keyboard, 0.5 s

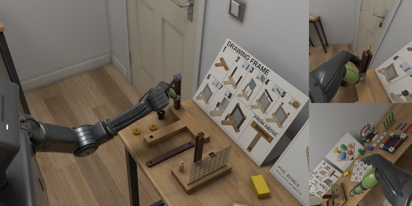R 167 759 341, 17 37 91, 92 27 -28, 96, tips 15 -12 123, 21 106 124, 4 106 125, -13 107 122, -28 104 102. L 78 954 1086, 60 71 37, 50 2 -86, 14, tips 16 -31 125, 24 -60 125, 7 -60 126, -10 -43 56, -22 -42 51. Base. Camera 1052, -1 68 74, 100 1 0

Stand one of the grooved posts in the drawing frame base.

L> d1 f11 x14
